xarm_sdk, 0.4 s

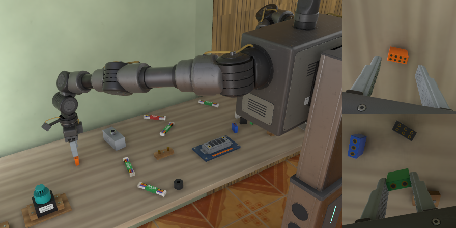R 323 -158 73, 0 0 -100, 19 -98 0, 33. L 596 574 70, 0 0 -100, 93 -36 0, 52. Base. Camera -515 884 858, 70 -50 -51, -59 -81 -3
right.set_servo_cartesian([322.8, -158.2, 73.1, -179.9, -0.2, 10.8])
right.set_gripper_position(254)
left.set_servo_cartesian([595.9, 573.6, 70.0, -179.8, 0.1, 68.9])
left.set_gripper_position(405)
base.move(0.0, 0.0, 0.0)

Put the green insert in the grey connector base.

right.set_servo_cartesian([323.0, -43.5, 90.0, -180.1, -0.2, 42.9])
right.set_gripper_position(0)
left.set_servo_cartesian([596.0, 574.1, 69.4, -179.8, 0.2, 68.9])
